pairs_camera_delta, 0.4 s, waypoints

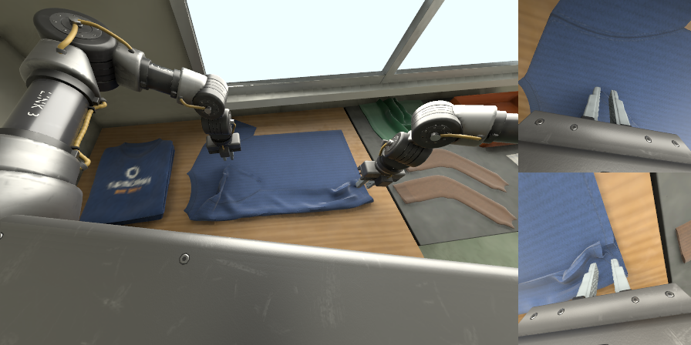R 379 44 623, 0 49 87, 100 5 -3, 25. L -122 -61 683, -1 40 92, 99 -11 6, 17. Base. Head 6 60. Camera 612, 0 -50 -87

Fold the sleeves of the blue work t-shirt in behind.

R: position x=+1 y=-8 z=-6 rotation rx=+0.0 ry=+6.1 rz=+10.8 grip=+4 | L: position x=-1 y=-21 z=-5 rotation rx=+4.4 ry=-0.5 rz=+0.3 grip=+1 | base forward=+0 left=+0 turn_left=+0.0 | head pan=-0.2 tilt=+0.0
